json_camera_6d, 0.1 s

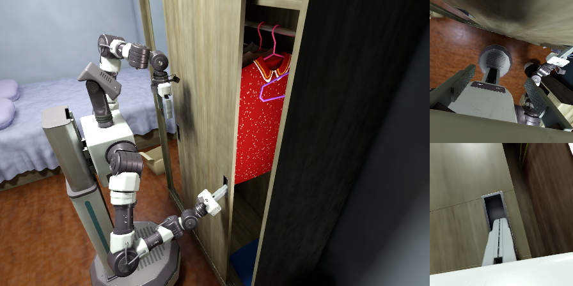R 61 188 1061, 76 -65 6, 48 50 -72, 0. L -229 -149 1105, 0 83 56, 51 49 -71, 104. Camera 1661, 0 -82 -57
{"right": {"position": [0.061, 0.188, 1.061], "rotation": [-0.436, -0.576, -0.691, 0.480, 0.501, -0.720], "gripper": 0.000}, "left": {"position": [-0.229, -0.149, 1.105], "rotation": [0.862, -0.285, 0.419, 0.507, 0.486, -0.712], "gripper": 0.104}}

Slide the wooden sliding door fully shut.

{"right": {"position": [0.095, 0.222, 1.012], "rotation": [-0.444, -0.587, -0.677, 0.442, 0.514, -0.735], "gripper": 0.000}, "left": {"position": [-0.229, -0.148, 1.103], "rotation": [0.863, -0.284, 0.419, 0.506, 0.488, -0.711], "gripper": 0.104}}
